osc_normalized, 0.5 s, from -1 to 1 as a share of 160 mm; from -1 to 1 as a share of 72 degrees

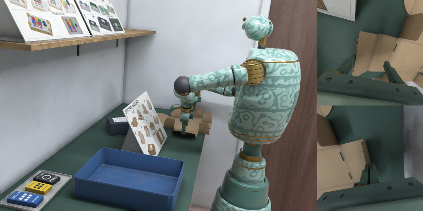R 473 -376 867, 2 -1 -100, 19 -98 2, 2. L 396 28 875, 5 -23 -97, 18 -96 24, 81. Base. Camera -122 1699 1499, 37 -89 -27, -91 -41 8

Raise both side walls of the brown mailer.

[0.000, 0.000, 0.000, 0.000, 0.000, 0.000, 1.00, 0.006, -0.031, 0.030, 0.103, 0.026, 0.000, 0.86, 0.000, -0.001, -0.001]
